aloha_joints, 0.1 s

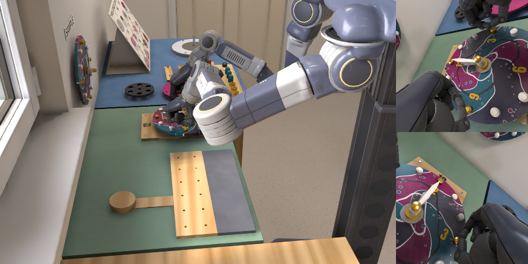R joints 40 17 -21 99 19 -85 -21, 481 -309 41, -8 -1 -100, 99 11 -8, 0, tips 18 40 106, 19 51 108, 6 44 68, -10 41 61, -21 40 55. L joints 4 66 -92 81 42 -62 50, 464 -117 42, -7 5 -100, -81 58 9, 0, tips 17 -39 106, 19 -51 107, 6 -43 69, -10 -41 61, -22 -40 55. Torso joints 595. Base. Camera 358 1080 760, 4 -85 -52, -100 -5 -1
[0.066, 1.147, -1.612, 1.406, 0.735, -1.076, 0.876, 0.00, 0.017, -0.039, 0.106, 0.019, -0.051, 0.107, 0.006, -0.043, 0.069, -0.010, -0.041, 0.061, -0.022, -0.040, 0.055, 0.696, 0.304, -0.375, 1.722, 0.333, -1.478, -0.361, 0.00, 0.018, 0.040, 0.106, 0.019, 0.051, 0.108, 0.006, 0.044, 0.068, -0.010, 0.041, 0.061, -0.021, 0.040, 0.055, 0.595, 0.000, 0.000, 0.000]

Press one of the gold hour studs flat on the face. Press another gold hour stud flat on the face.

[0.064, 1.143, -1.614, 1.404, 0.731, -1.074, 0.878, 0.00, 0.017, -0.041, 0.105, 0.020, -0.049, 0.106, 0.006, -0.043, 0.069, -0.010, -0.041, 0.061, -0.021, -0.040, 0.055, 0.693, 0.306, -0.377, 1.717, 0.326, -1.478, -0.358, 0.00, 0.018, 0.041, 0.105, 0.019, 0.050, 0.107, 0.006, 0.044, 0.069, -0.010, 0.041, 0.061, -0.021, 0.040, 0.056, 0.595, 0.000, 0.000, 0.000]
